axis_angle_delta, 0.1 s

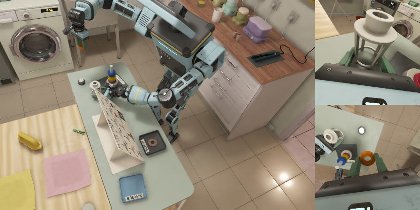R 515 -412 271, 0 0 -100, 14 -99 0, 40. L 568 -222 25, 46 -79 -40, -87 -49 -2, 67. Base. Camera 1105 722 1241, -50 -38 -78, -71 70 11

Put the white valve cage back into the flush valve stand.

right position: 0.0 0.0 0.0; gripper: 3.4
left position: 0.1 -0.1 2.8; rotation: -0.80 0.40 -0.45 0.1; gripper: 6.0
base: 0.0 0.0 0.0
